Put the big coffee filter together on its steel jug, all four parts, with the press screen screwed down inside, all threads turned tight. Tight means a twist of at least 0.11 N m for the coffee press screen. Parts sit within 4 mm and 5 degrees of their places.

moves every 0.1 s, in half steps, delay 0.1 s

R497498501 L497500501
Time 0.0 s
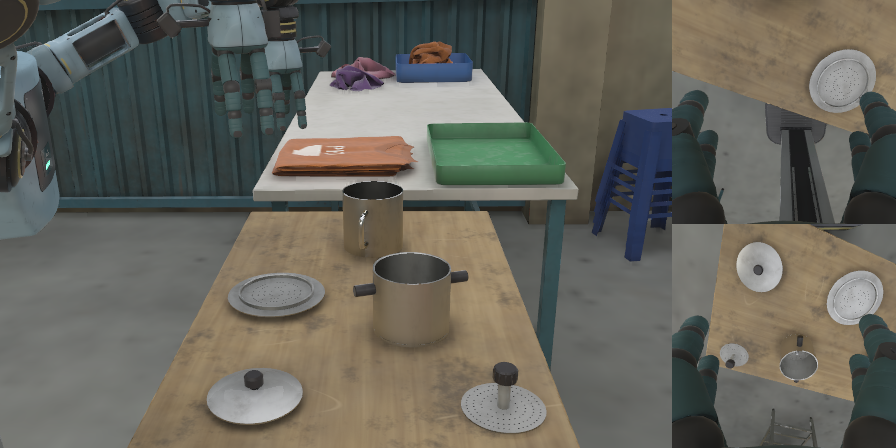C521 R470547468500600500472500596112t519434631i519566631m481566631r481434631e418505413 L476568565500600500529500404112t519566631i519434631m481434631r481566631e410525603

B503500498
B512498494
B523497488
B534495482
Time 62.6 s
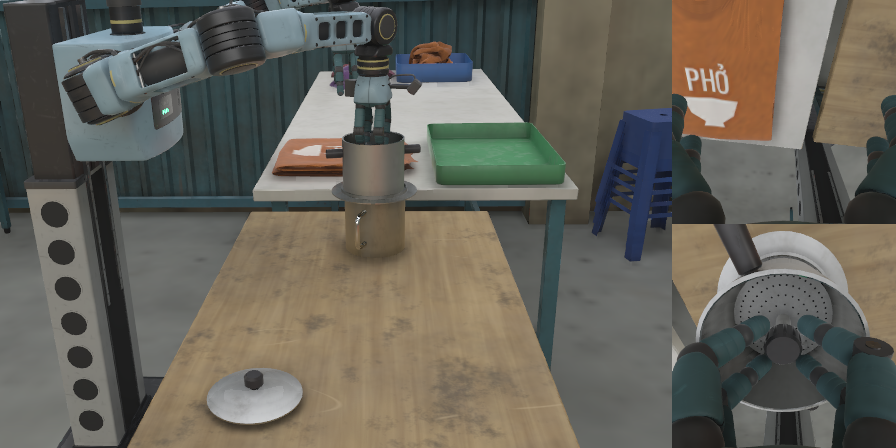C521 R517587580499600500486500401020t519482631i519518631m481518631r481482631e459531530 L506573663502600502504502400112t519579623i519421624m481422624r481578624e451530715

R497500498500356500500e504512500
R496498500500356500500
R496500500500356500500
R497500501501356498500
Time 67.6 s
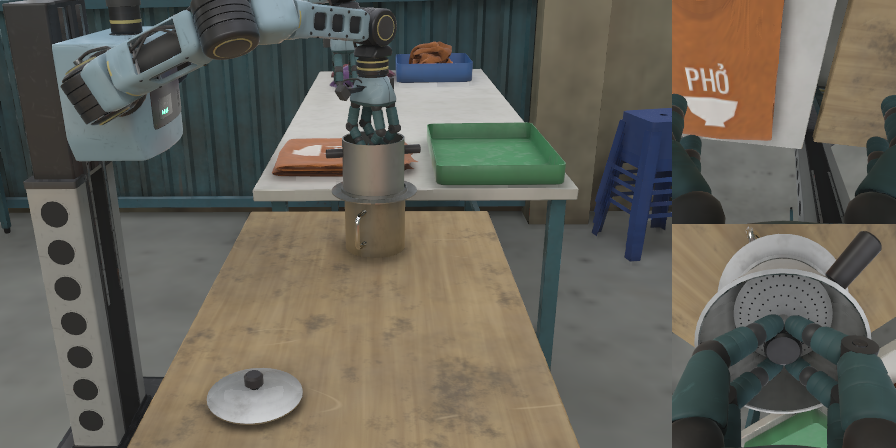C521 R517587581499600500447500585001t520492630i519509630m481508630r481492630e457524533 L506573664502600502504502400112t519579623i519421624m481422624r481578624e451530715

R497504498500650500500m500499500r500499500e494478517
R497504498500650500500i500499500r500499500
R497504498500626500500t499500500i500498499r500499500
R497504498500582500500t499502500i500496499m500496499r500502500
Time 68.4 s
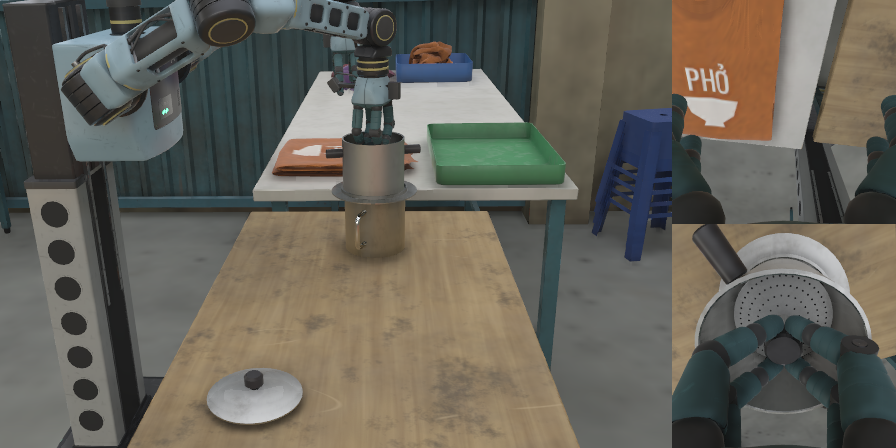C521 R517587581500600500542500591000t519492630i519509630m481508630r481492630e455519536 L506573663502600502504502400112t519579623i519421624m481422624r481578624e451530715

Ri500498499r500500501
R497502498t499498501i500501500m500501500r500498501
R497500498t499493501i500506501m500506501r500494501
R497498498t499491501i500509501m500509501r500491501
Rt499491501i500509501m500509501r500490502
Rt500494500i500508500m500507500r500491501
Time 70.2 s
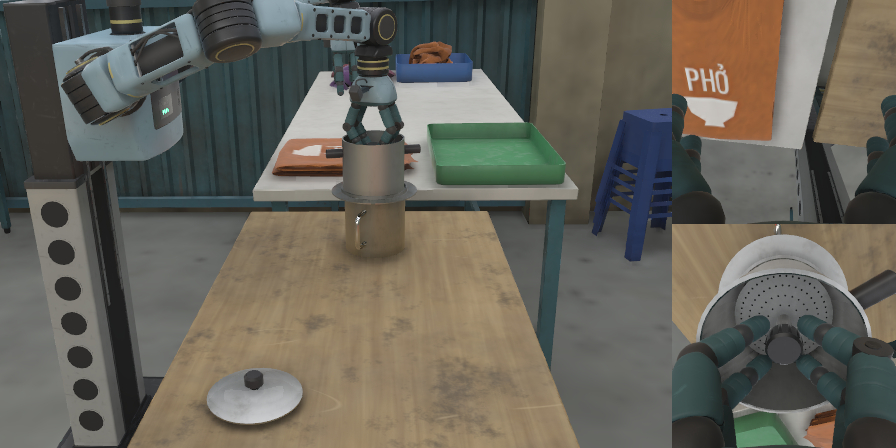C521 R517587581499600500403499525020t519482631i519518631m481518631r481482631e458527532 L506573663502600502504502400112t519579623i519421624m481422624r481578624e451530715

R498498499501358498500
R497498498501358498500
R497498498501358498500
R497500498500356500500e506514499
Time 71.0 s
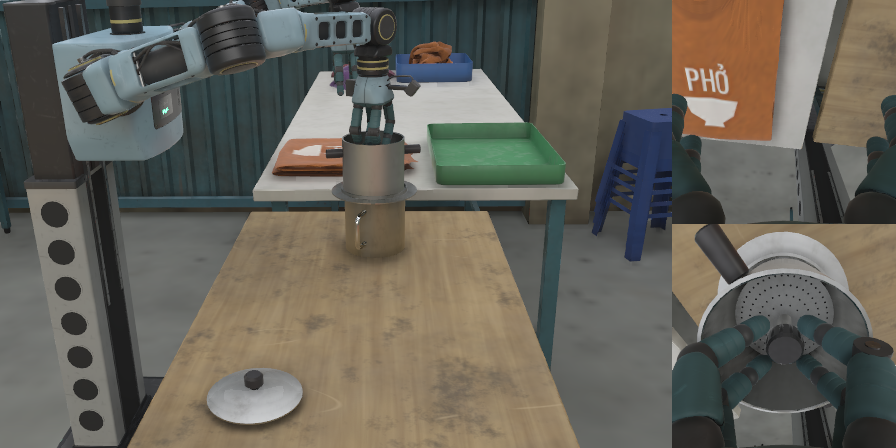C521 R517587581500600500477500403020t519482631i519518631m481518631r481482631e459532530 L506573663502600502504502400112t519579623i519421624m481422624r481578624e451530715

R497498498500358500500
R498500499502358501500
R498500499502358501500e502508501
R498500499502356501500
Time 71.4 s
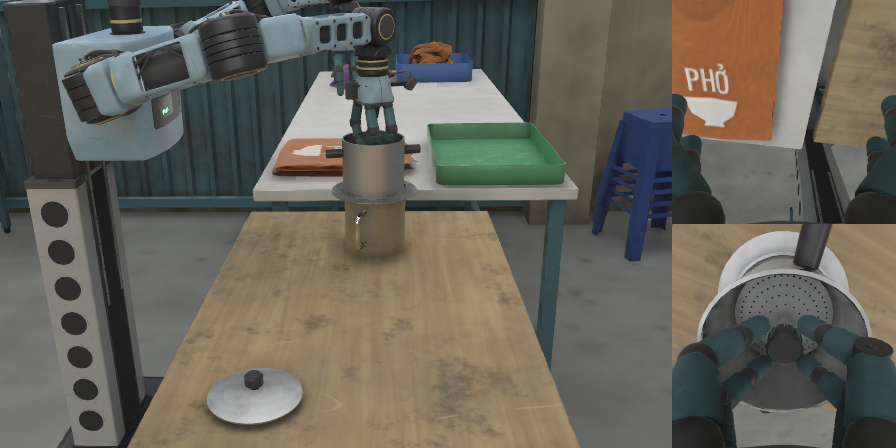C521 R517587581500600500544500410020t519482631i519518631m481518631r481482631e459534530 L506573663502600502504502400112t519579623i519421624m481422624r481578624e451530715

R498498499501356498500
R497498498501358498500
R497498498501358498500
R497500498500358500500
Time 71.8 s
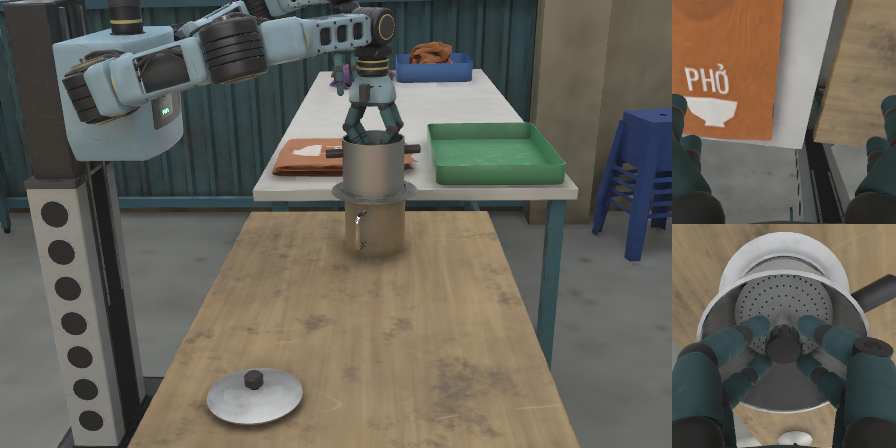C521 R517587581500600500598500478020t519482631i519518631m481518631r481482631e459535529 L506573663502600502504502400112t519579623i519421624m481422624r481578624e451530715

R498500499500364500500
R498500499500402500500
R498500499500444500500
hold
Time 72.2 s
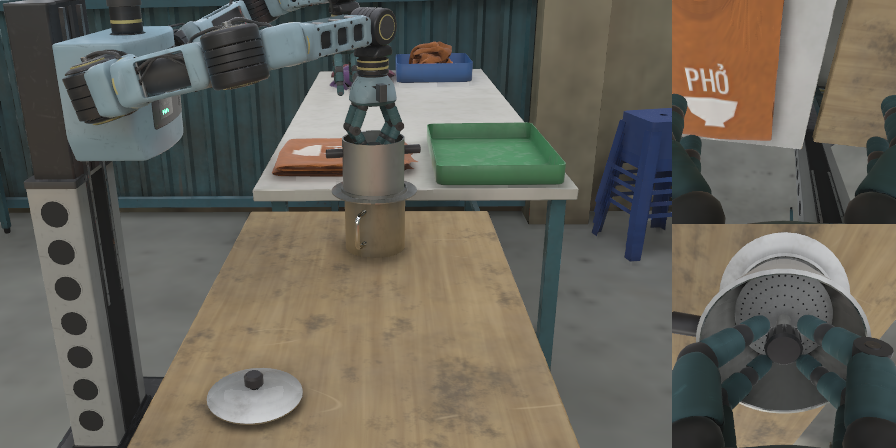C521 R517587581500600500593500538020t519482631i519518631m481518631r481482631e460537529 L506573663502600502504502400112t519579623i519421624m481422624r481578624e451530715

hold
hold
hold
Rt500505500i500495500m500496500r500505500
hold
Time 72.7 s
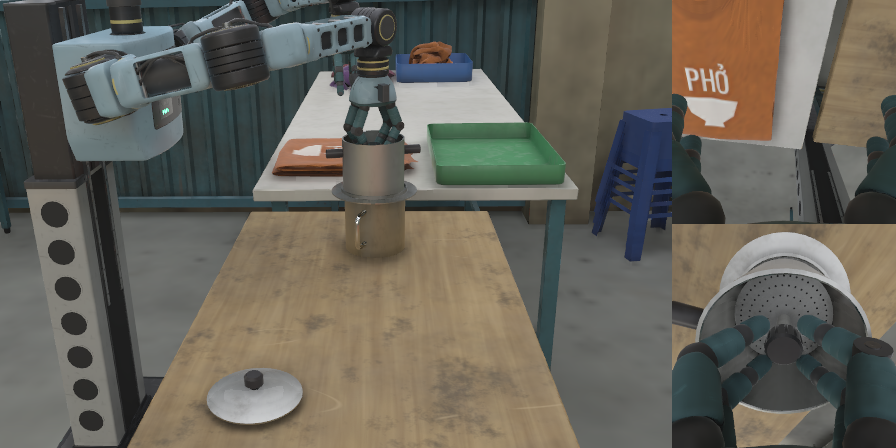C521 R517587580500600500591500541019t519482631i519517631m481518631r481482631e460537529 L506573663502600502504502400112t519579623i519421624m481422624r481578624e451530715

Rt500505500i500495500m500495500r500505500
Rt500504500i500495500m500495500r500505500
Rt500503500m500496500
Rt500506497i500490496m500491496r500510496
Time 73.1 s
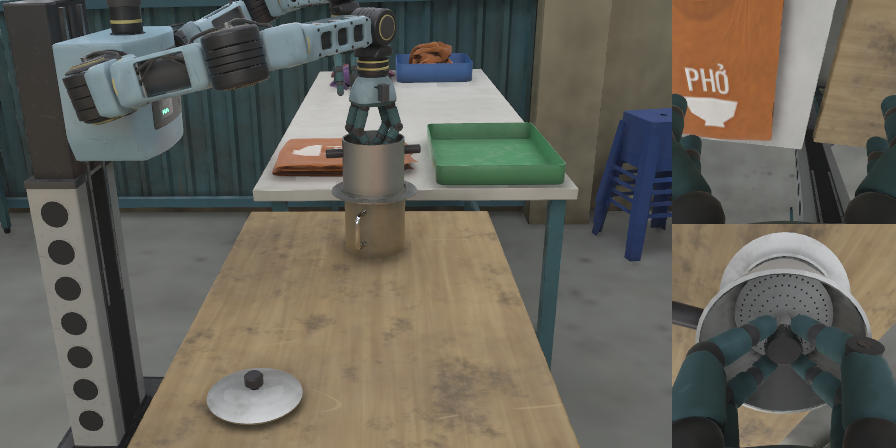C521 R517587580500600500591500541009t519488631i519513631m481513631r481487631e460537529 L506573663502600502504502400112t519579623i519421624m481422624r481578624e451530715

Rt500511494i500482491m500484492r500517491
Rt500512495i500482491m500483492r500518491
R498498499500508500500t500509496i500485493m500486494r500515493
R496500500500522500500t500509497i500485493m500486494r500515493
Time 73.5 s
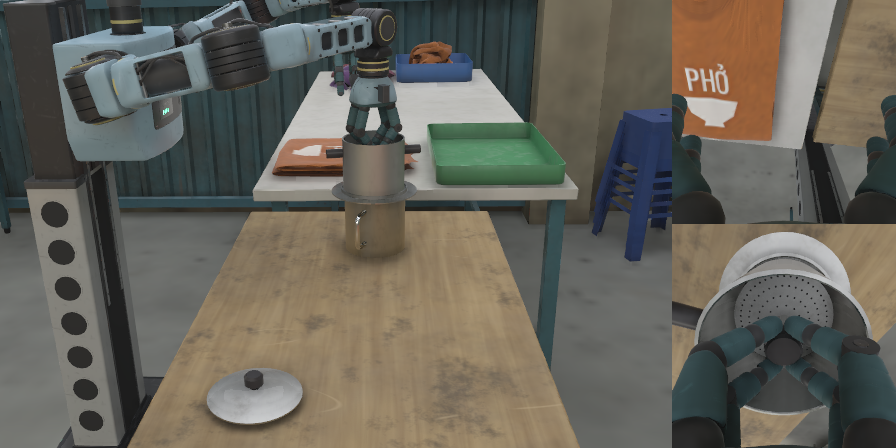C521 R517588580500600500591500541000t519492629i519508629m481508629r481491629e460538529 L506573663502600502504502400112t519579623i519421624m481422624r481578624e451530715

R496502500500536500500i500486493m500487494
R496504500500546500500t499507497i500487494r500514494
R497506498500550500500m500488494r500513494
R498508499500550500500e501496506
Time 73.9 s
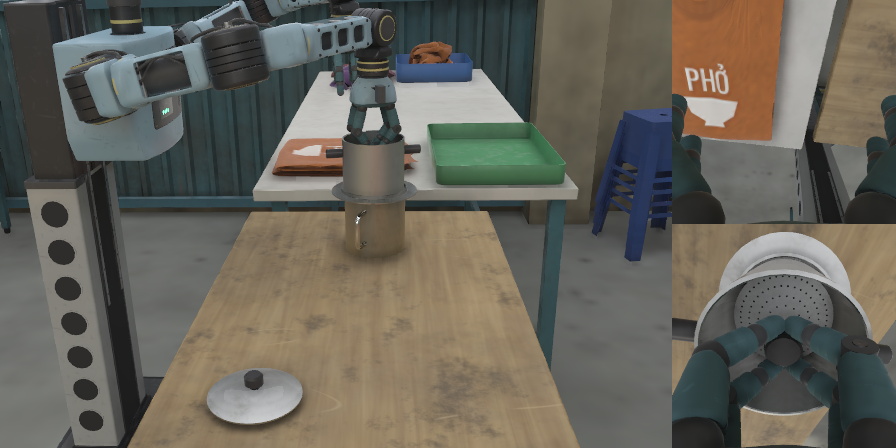C521 R517588581500600500598500519000t519494629i519508629m481508629r481492629e460537529 L506573663502600502504502400112t519579623i519421624m481422624r481578624e451530715

R498510499500566500500
R498510499500594500500m500488495
R497510498500622500500t499505498i500488495m500489495r500512495
R498510499500638500500
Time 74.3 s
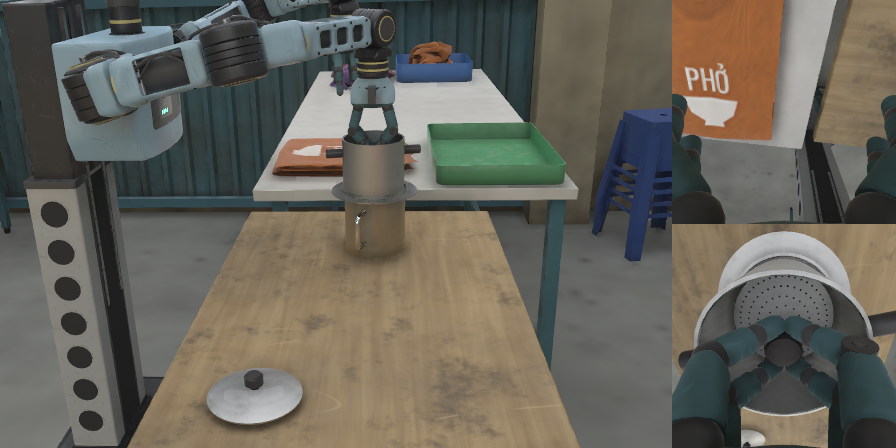C521 R517588580500600500596500473000t519494629i519508629m481508629r481492629e460536529 L506573663502600502504502400112t519579623i519421624m481422624r481578624e451530715

R498510499500644500500
R497512501500646500500e500492504
R497512501500646500500i500489495m500490496r500511495e500488507
R497512501500646500500
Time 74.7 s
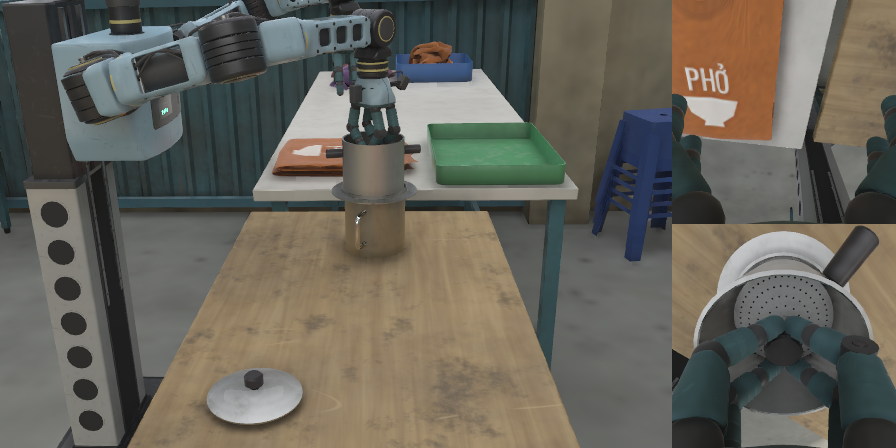C521 R517588580500600500548500412000t519493629i519508630m481508629r481492629e459534529 L506573663502600502504502400112t519579623i519421624m481422624r481578624e451530715

R498512499500648500500
R498512499502648501500i500490496r500510496
R498512499502648501500
R498514499499646502500
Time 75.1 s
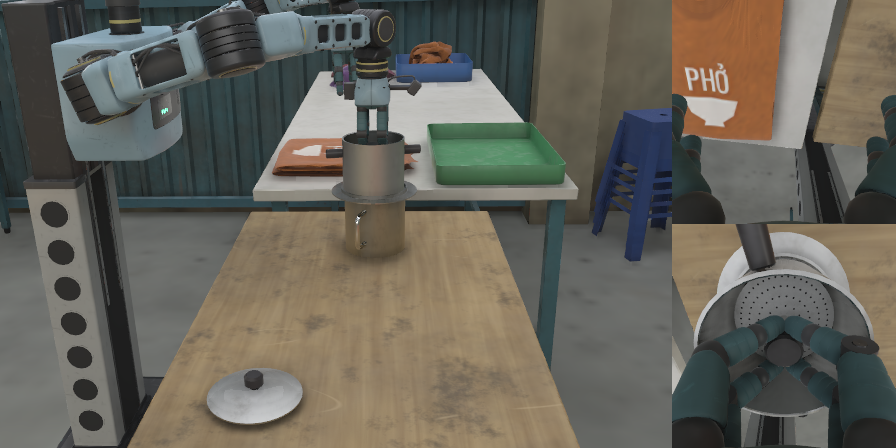C521 R517588580501600500479500402000t519493629i519508629m481509629r481492629e459533530 L506573663502600502504502400112t519579623i519421624m481422624r481578624e451530715

R498514499499646502500e499488509
R498514499499646502500e497488508
R498514499500648500500e497486508
R498514499500648500500e497488508
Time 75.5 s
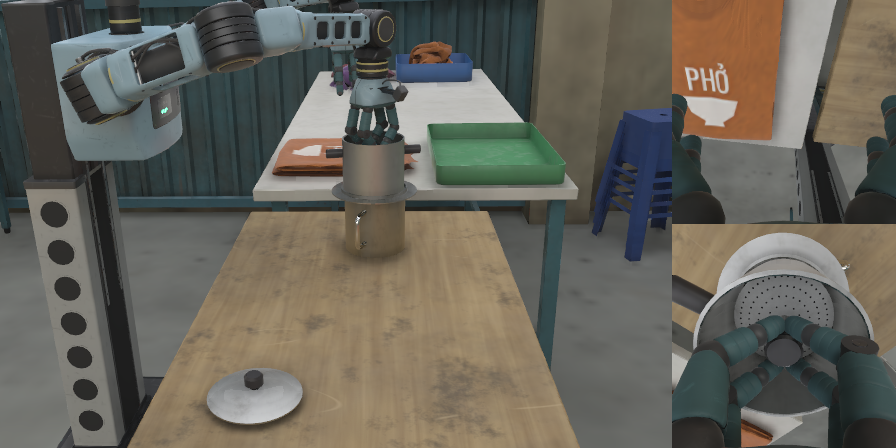C521 R517588580500600500410500457000t519493629i519507629m481508629r481492629e458530531 L506573663502600502504502400112t519579623i519421624m481422624r481578624e451530715

R498514499500648500500t499504499m500491496e499488509
R498514499501646503500e498488511
R498514499501646503500
R498514499501646503500i500491496r500509496
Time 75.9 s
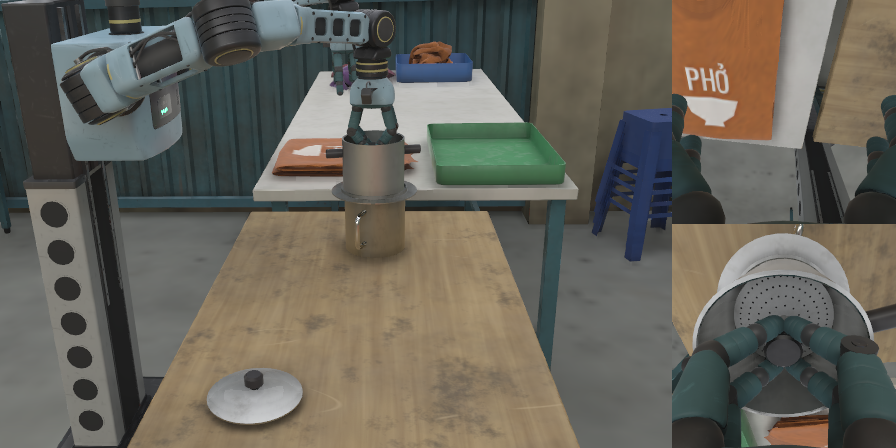C521 R517588581500600500404500527000t519493629i519507629m481508629r481492629e458527532 L506573663502600502504502400112t519579623i519421624m481422624r481578624e451530715

R498514499499648502500m500492497r500509497
R498514499500648500500t499504499i500492497r500508497
R498514499500648500500t499503499i500493497m500493498
R498514499500646500500
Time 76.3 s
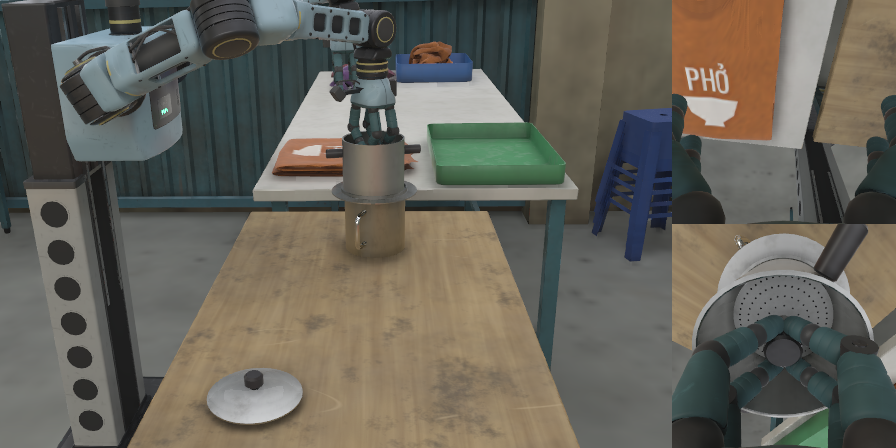C521 R517588581500600500462500593000t519493630i519506629m481508629r481493629e457524534 L506573663502600502504502400112t519579623i519421624m481422624r481578624e451530715

R498514499501622503500i500494498m500494498r500507498
R498512499501580503500t499503499i500495499r500505499
Ri500496499
R499512497500516500500m500495498r500504499
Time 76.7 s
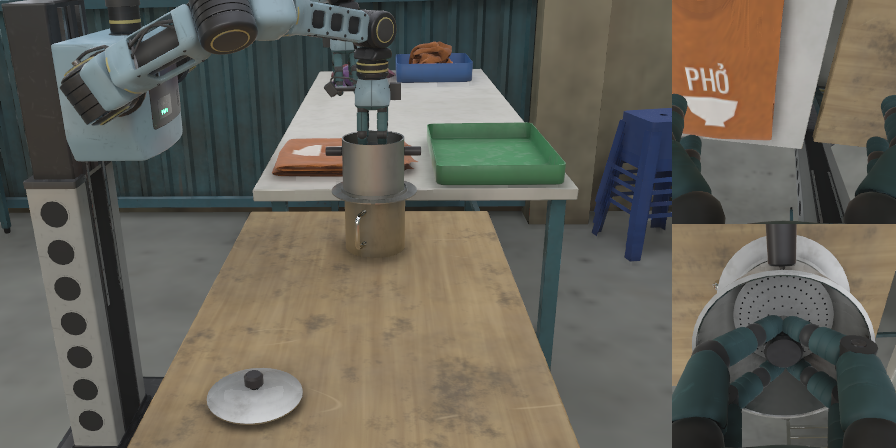C521 R517588581500600500514500599000t519492630i519506629m481509630r481494629e456522535 L506573664502600502504502400112t519579623i519421624m481422624r481578624e451530715

Rt500503499i500497499r500503499
Ri500498500m500496499r500502500
Rt500502500m500497499r500501500
Ri500498500
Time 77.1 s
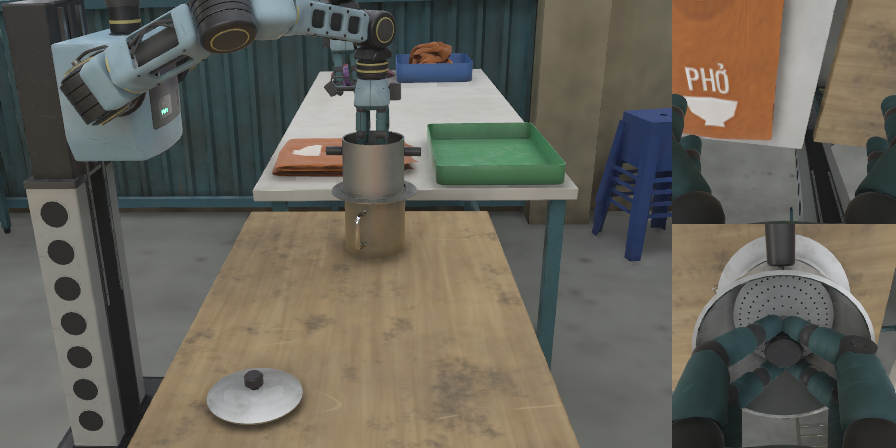C521 R517588581500600501517499599000t519492630i519506629m481509630r481494629e456522535 L506573664502600502504502400112t519579623i519421624m481422624r481578624e451530715

R497508498t499498500i500502500m500500499r500498500
R497504498t499492501i500509502m500506501r500491502
R498500496t499489501i500513502m500510501r500487502
R497498498t499489501i500514502m500511501r500486502
R497496498t500492500i500513501m500509501r500487502
Rt500497500i500506501m500504501r500494501
